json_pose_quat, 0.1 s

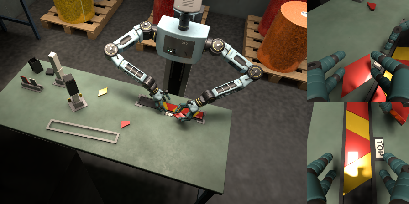R 366 9 32, -1 57 -82, 100 2 0, 89, tips 19 -53 131, 19 53 131, -19 50 131, -19 -51 132. L 448 129 74, 46 -64 -62, -81 -58 0, 45, tips 19 31 131, 19 -30 131, -19 -32 131, -19 32 131. Base. Camera 1286 153 1297, -58 -14 -80, -30 95 5
{"right": {"position": [0.366, 0.009, 0.032], "rotation": [0.215, -0.666, -0.682, -0.211], "gripper": 0.089, "thumb": [0.019, -0.053, 0.131], "index": [0.019, 0.053, 0.131], "middle": [-0.019, 0.050, 0.131], "ring": [-0.019, -0.051, 0.132]}, "left": {"position": [0.448, 0.129, 0.074], "rotation": [0.200, 0.799, -0.411, 0.390], "gripper": 0.045, "thumb": [0.019, 0.031, 0.131], "index": [0.019, -0.030, 0.131], "middle": [-0.019, -0.032, 0.131], "ring": [-0.019, 0.032, 0.131]}, "base": [0.000, 0.000, 0.000]}

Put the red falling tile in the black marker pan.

{"right": {"position": [0.366, 0.009, 0.039], "rotation": [0.215, -0.666, -0.682, -0.212], "gripper": 0.090, "middle": [-0.019, 0.053, 0.131], "ring": [-0.019, -0.053, 0.131]}, "left": {"index": [0.019, -0.031, 0.131], "middle": [-0.019, 0.008, 0.115], "ring": [-0.019, -0.008, 0.115]}}
